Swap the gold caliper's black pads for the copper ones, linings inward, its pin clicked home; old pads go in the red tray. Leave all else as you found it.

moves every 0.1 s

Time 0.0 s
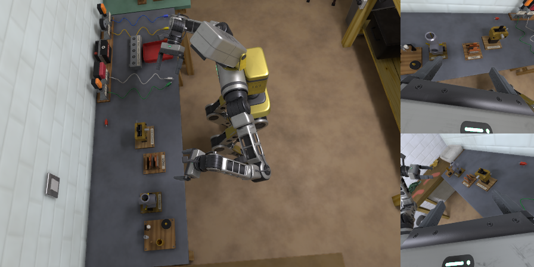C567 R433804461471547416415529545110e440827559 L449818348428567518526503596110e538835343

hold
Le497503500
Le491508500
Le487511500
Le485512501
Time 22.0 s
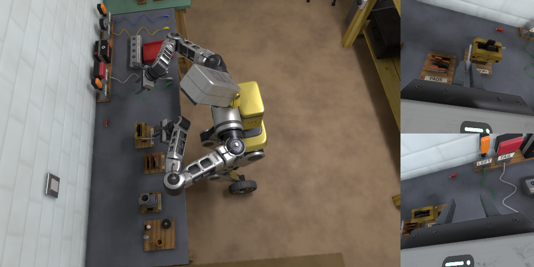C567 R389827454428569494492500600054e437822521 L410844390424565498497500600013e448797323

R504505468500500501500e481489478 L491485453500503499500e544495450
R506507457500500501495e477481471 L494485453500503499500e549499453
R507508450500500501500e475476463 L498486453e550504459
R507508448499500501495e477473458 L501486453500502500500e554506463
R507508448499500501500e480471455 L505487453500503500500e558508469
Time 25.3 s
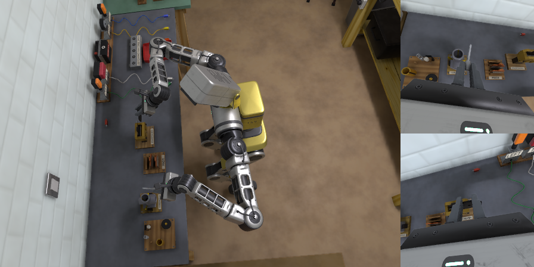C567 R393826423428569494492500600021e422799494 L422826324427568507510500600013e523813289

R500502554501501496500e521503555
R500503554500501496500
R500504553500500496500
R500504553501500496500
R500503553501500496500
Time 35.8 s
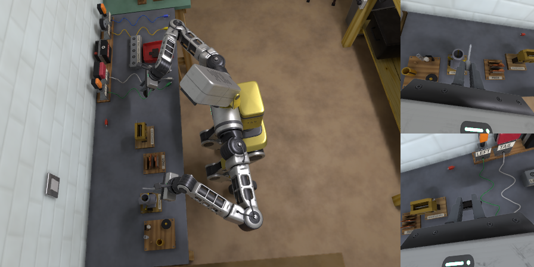C567 R396828458434575495492500600021e445806529 L422826324427568507510500600013e522813289

R507503554500500496500
R507503554501501496500
R508503554501501496500
R507503554501500496500
R507503554501500496500
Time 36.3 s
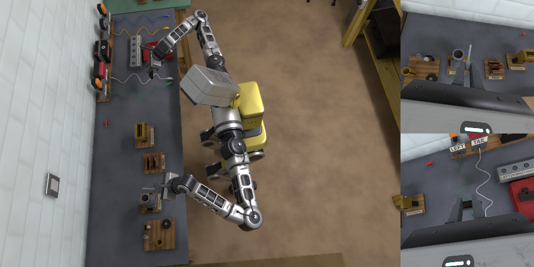C567 R400830487440580495492500600021e474809544 L422826324427568507510500600013e522813289

R507503554501501496500
R508504554500501496500e540505506
R508504554500500496500
R508505553501500496500
R507507553501500496500
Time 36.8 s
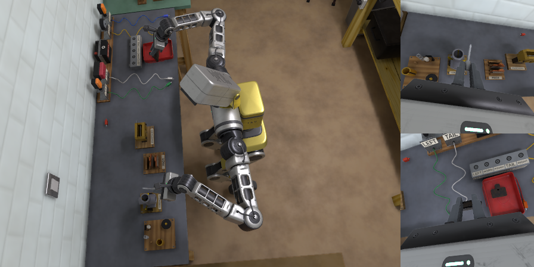C567 R405832516446584496493500600021e496811546 L422826324427568507510500600013e522813289

R507509553501500496500
R508514552501500495500e515502499
R507520548501500495500e511503500
R505531538501501496500e509501500
R504540525501501497500e508499500
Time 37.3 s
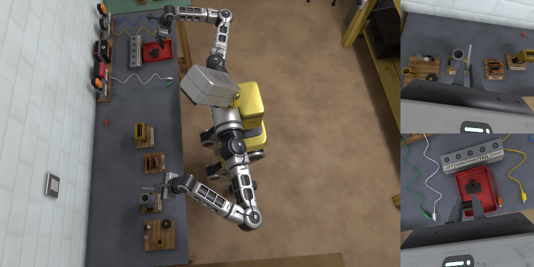C567 R409843542453588497493500600021e504812545 L422826324427568507510500600013e522813289

R503544512501500497500e505499500
R502541504e502500501
R500532500500500499500e500500501
R498523499e497500501
R492518499e491500502
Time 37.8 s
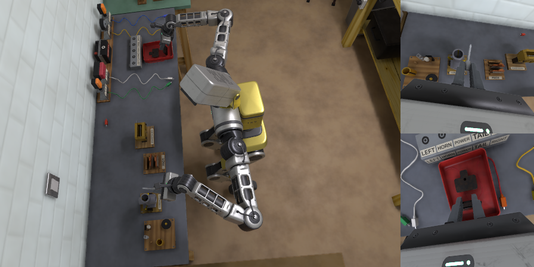C567 R409862546456590497493500600021e506812545 L422826324427568507510500600013e522813289

R487517499e486500503
R488518499e486500503
R491517499e489500502
R496509499e494500501
R499504500e498500501
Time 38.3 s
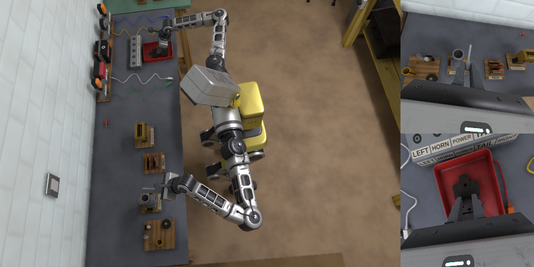C567 R404869545456590497493500600022e500812546 L422826324427568507510500600013e522813289

Re500500500
hold
R500500500
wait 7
R500500500500500500515
hold
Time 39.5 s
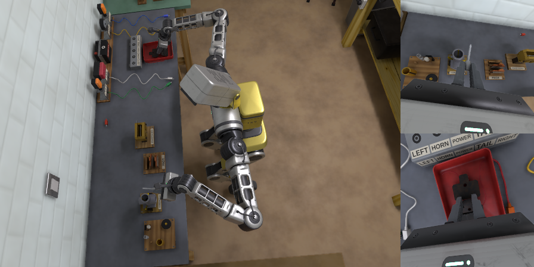C567 R404869545456590497493500600032e500812546 L422826324427568507510500600013e522813289

hold
hold
hold
R500494500
R500485500500500501504
R500471500500500502500
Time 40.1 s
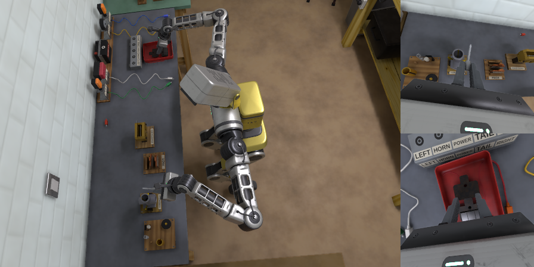C567 R404866545456590497493500600040e500812546 L422826324427568507510500600013e522813289

R500458499499500503503
R499453491499500504500
R499454479500500504500e500502500
R500463466500500504500e498504500
R500474456500500505504
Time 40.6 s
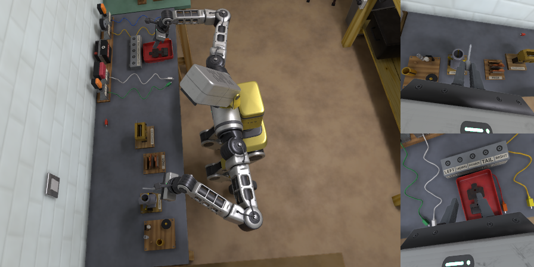C567 R404844537449586497493500600043e501812546 L422826324427568507510500600013e522813289

R500484449500500504500
R501490446499500503500
R501494446499501503500
R501497446499501504500
R501498446499500504500
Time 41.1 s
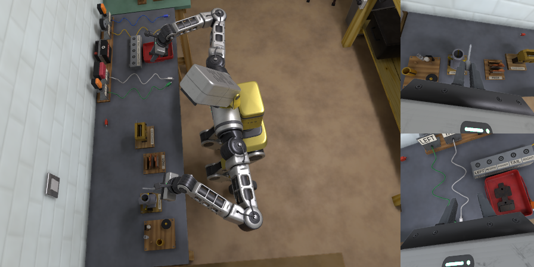C567 R404838508443582497495499600047e494811547 L422826324427568507510500600013e522813289

R501499446500500503503
R501500446500501503500
R501500445499501503503
R501500445499500503500
R501500446499500503500e440495478 Le500500499
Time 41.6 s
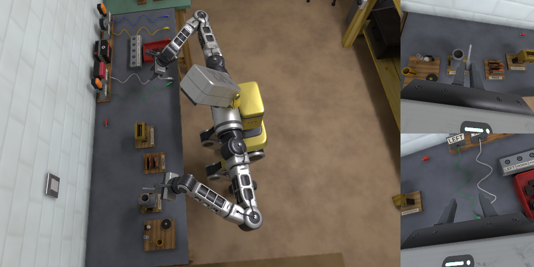C567 R404838478438579498495499600052e469810543 L422826324427568507510500600013e522813289

R501500446499501503500e438494470
R501499446500501503500e437494462
R501500445500500503500e440495454
R501499445499500503503e447493449
R502499445499500503500e454492443
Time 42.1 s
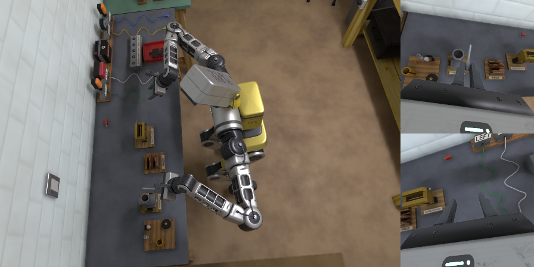C567 R404838449434575498496500600053e436807522 L422826324427568507509500600013e522813289

R501499445500501503503e461484441
R502500445500501503500e471473439
R502499445500500504500e480470439
R502500446499500504500e488471440
R501500446499500503500e493478442
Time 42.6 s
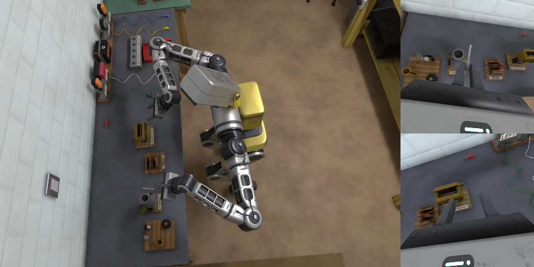C567 R404837419429570499498499600056e421794489 L422826323427568507509500600013e522813289

R502499445500500503500e496488442
R502499445500500503503e500495443
R502499446499500503500
R502500446499500503503
R502503446500500503500
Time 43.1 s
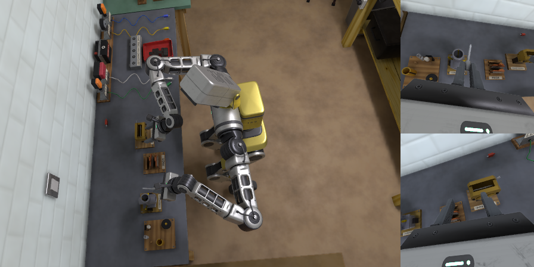C567 R404837390425566500500500600062e422791458 L422826324427568507510500600013e522814289

R501508447500499503503
R501520457499499503500
R501532471
R500533485
R500525495
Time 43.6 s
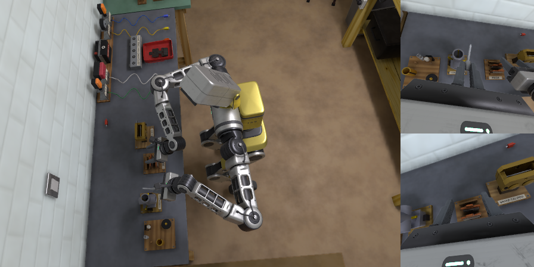C567 R404849370422563500500500600065e427799438 L422826323427568507510500600013e522814289

R500514499
R500505500500500500500
hold
hold
R499508501500500500482
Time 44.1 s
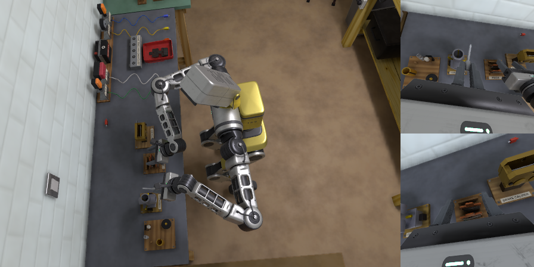C567 R404852370422563500499500600065e427801438 L422826324427568507510500600013e522814289

R497516501500500500465
R496519500
R497516500
R499510500
hold
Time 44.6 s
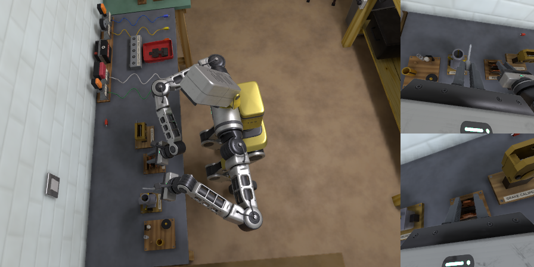C567 R403860370422563500500500600030e426805437 L422826324427568507510500600013e522814289

hold
R500499500500500500470
hold
hold
hold
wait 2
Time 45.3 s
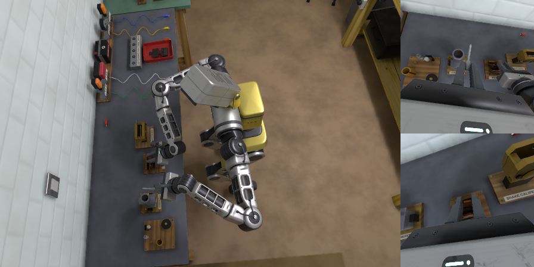C567 R403860370422563500499500600021e426805437 L422826324427568507510500600013e522814289

R500492500
R500482500
R500470500
R500460500
R499453502
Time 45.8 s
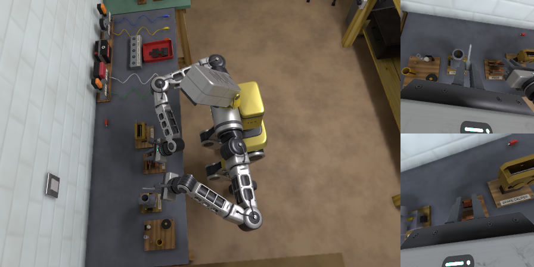C567 R403848370422563500499500600021e426799439 L422826324427568507510500600013e522814289

R498451505
R494455514500499500500
R489462524500498500500
R484476535500498500500
R482489542500498500500
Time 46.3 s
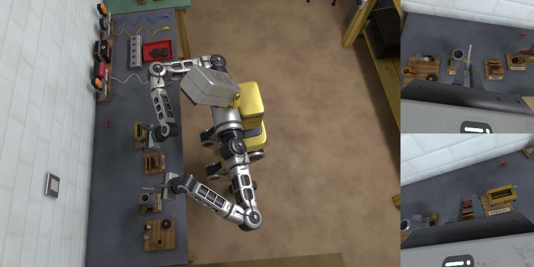C567 R399827381423563498497500600021e424788452 L422826324427568507510500600013e522814289

R480497545500498500500e490496551
R480501545500498500500e493499552
R483507541500498500500e496503547
R486512535501498500500
R491514521
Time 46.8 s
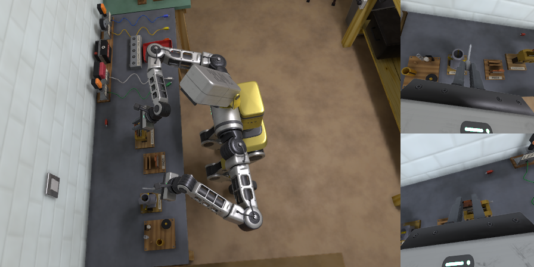C567 R389829403423563494493500600021e421789478 L422826324427568507510500600013e522814289

R496514508
R499509500
hold
hold
hold
R500504500
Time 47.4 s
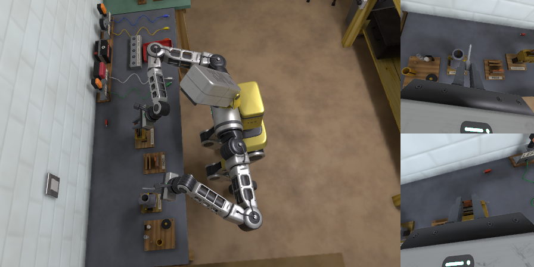C567 R388833405423563495493500600021e421791479 L422826324427568507510500600013e522813289

R500509500
R499512500
R499513500
R499514500
R500516500
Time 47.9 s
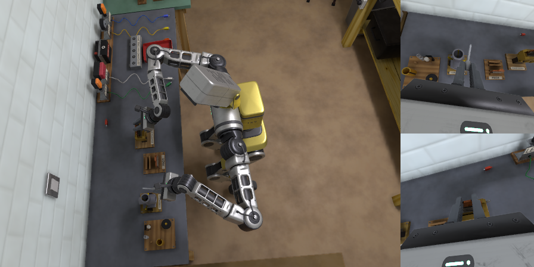C567 R388839405423563495493500600021e420794479 L422826324427568507510500600013e522813289

R501516500
R501514500
R500508500
hold
hold
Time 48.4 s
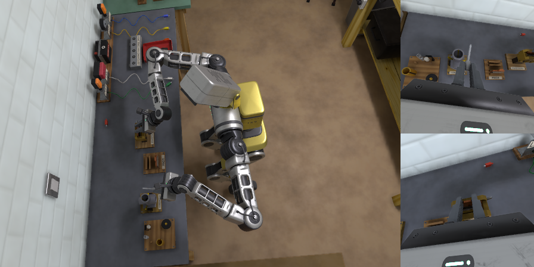C567 R388845405422563495493499600022e419797478 L422826324427568507510500600013e522813289

R500502500500500499515
hold
hold
hold
R500495500
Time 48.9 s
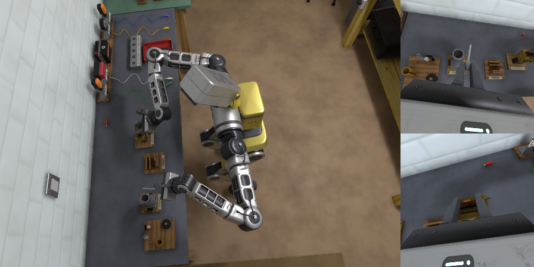C567 R388845405423564495493500600037e419798478 L422826324427568507510500600013e522814289

R500486500
R503480496500500498507
R508477489500500492500
R512482481501500487506
R515492477502500484500
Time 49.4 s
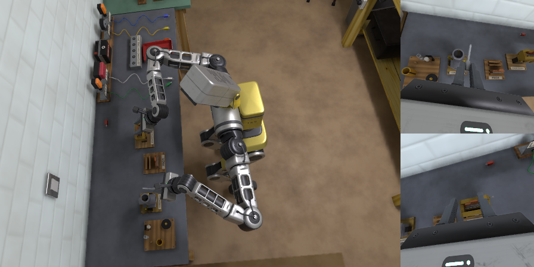C567 R391836401430571495493500600047e420793475 L422826324427568507510500600013e522813289

R517501474502500482503e501497474
R518505474502500481500
R518505474501500481503
R518505474501500481500
R518504474501500482503
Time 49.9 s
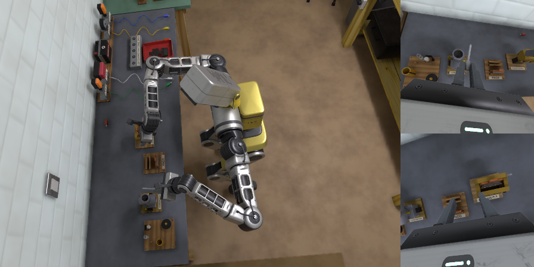C567 R400837386459591497493500600053e420794460 L422826324427568507510500600013e522813289

R518505475502500482500
R518507475502500482503
R518511474501500482500
R517519476501500483506
R514529481501500486500
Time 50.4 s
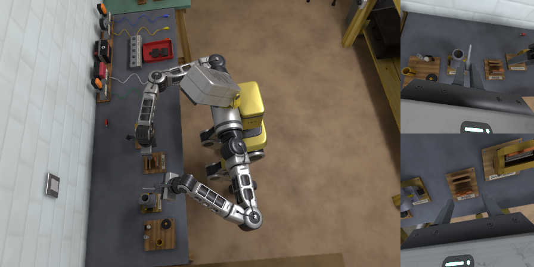C567 R410843373492600500493500600065e424800443 L422826324427568507510500600013e522813289

R509531488501500491500
R504525495
R500516499
hold
hold
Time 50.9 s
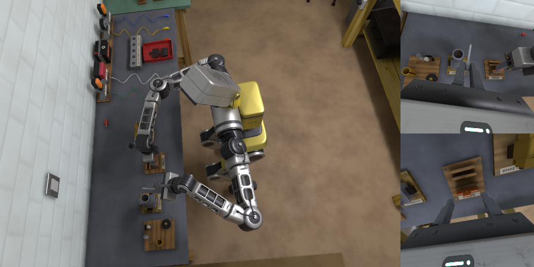C567 R412854369500600500493500600065e425806440 L422826324427568507510500600013e522813289

hold
R500508500500500500482
R500516500500500500466
R500519501
R500516501
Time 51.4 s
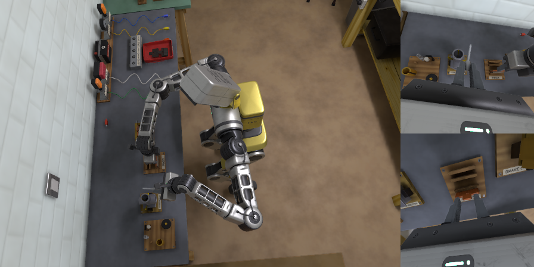C567 R412859369500600500493500600031e424809440 L422826323427568507510500600013e522813289

R500510500
hold
hold
R500500500500500500470
hold
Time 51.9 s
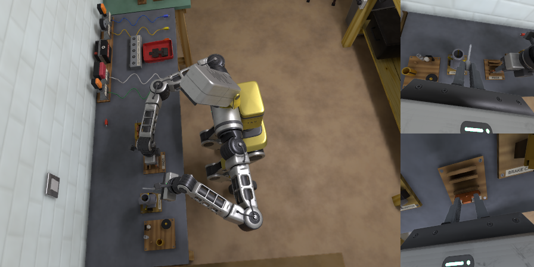C567 R412862370500600500493500600023e424810440 L422826324427568507510500600013e522813289

hold
hold
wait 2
R500491500
R500480500499497500500
R500470500499485500500
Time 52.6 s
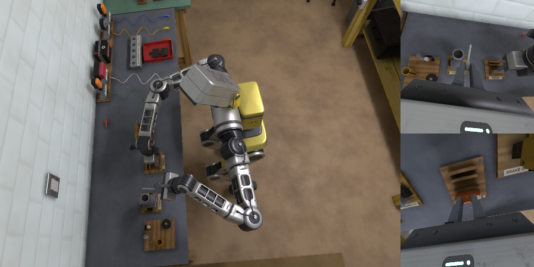C567 R412858369500600500491500600021e424808440 L422826323427568507510500600013e522813289

R500464500500471500500
R500461500500463500500
R500461500500460500500
R499464502500458500500
R498469505500458500500e504479501
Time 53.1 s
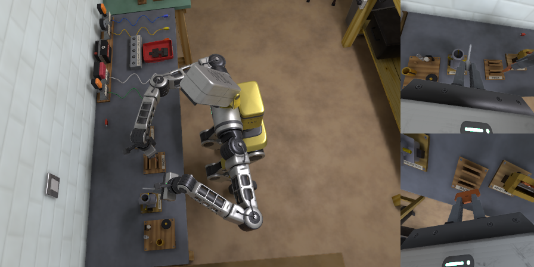C567 R412838370500600500431500573021e426798439 L422826324427568507510500600013e522813289

R495475509500458500500e502481506
R492480513500458500500e500482511
R491486517500458500500e497486516
R490491520500459500500e494494519
R488495523500459500500
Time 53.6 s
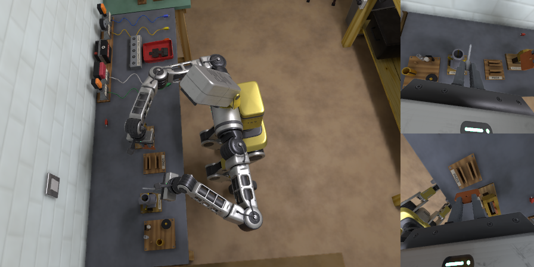C567 R408829377500600500400500504021e426790446 L422826324427568507510500600013e522813289

R487498525500458500500
R486499526500458500500
R486500527500458500500e494497526
R487500527500458500500e495496526
R487499526500458500500
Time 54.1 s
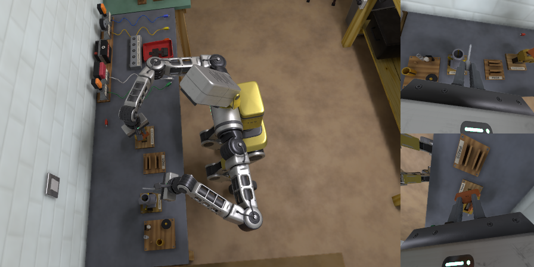C567 R401828392500600500427500432021e422790459 L422826324427568507510500600013e522814289

R487501526500458500500
R487502525500459500500e498498523
R488505522500461500500e499497520
R491509518500464500500
R494514511500473500500
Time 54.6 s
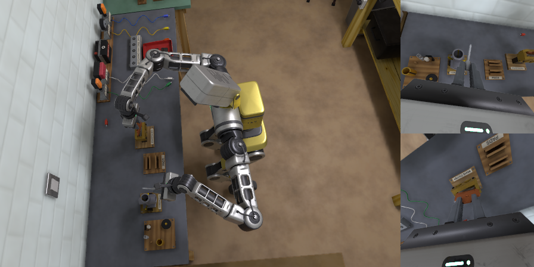C567 R395831404500600499492499400021e420791470 L422826324427568507510500600013e522813289

R497514505500483500500
R500509501501492501500
hold
R500499500500500500500
hold
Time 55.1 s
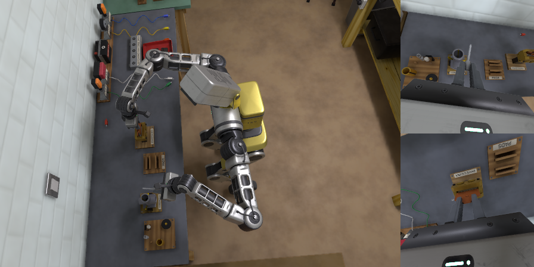C567 R394835406500600500508500400021e419794472 L422826323427568507510500600013e522813289

R500500500
R501504500
R502509500
R502512500
R502513500499500500500
